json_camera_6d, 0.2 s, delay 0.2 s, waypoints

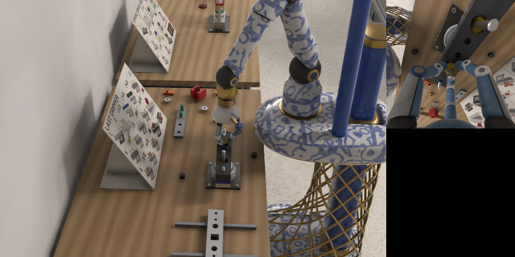R 110 37 1887, 0 80 60, -100 -4 6, 18, tips 0 -15 146, 15 9 146, -15 9 146. Base. Camera 2142, -2 -80 -60
{"arm": {"position": [0.110, 0.037, 1.887], "rotation": [-0.073, 0.595, -0.800, -0.997, -0.042, 0.061], "gripper": 0.018, "thumb": [0.000, -0.015, 0.146], "index": [0.015, 0.009, 0.146], "middle": [-0.015, 0.009, 0.146]}, "base": [0.000, 0.000, 0.000]}

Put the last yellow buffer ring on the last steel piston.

{"arm": {"position": [0.110, 0.043, 1.893], "rotation": [-0.063, 0.599, -0.798, -0.998, -0.030, 0.057], "gripper": 0.004, "thumb": [0.000, 0.002, 0.136], "index": [-0.006, -0.004, 0.132], "middle": [0.006, -0.002, 0.132]}, "base": [0.000, 0.000, 0.000]}
